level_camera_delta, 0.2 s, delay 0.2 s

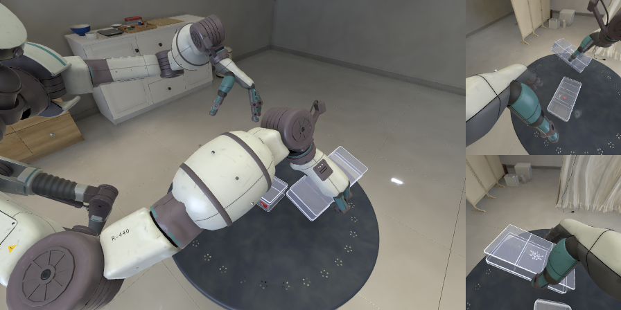R 243 466 402, 22 86 46, 61 25 -75, 92, tips 21 2 154, 29 114 155, 6 115 155. L 4 377 636, -16 90 -40, -98 -20 -6, 119, tips 22 14 152, 30 -130 154, 6 -130 154. Camera 1285, -1 66 75, 100 1 0

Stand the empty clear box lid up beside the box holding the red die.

R468471469536498493485t501523500i500483501m500491500 L551491458469488513500
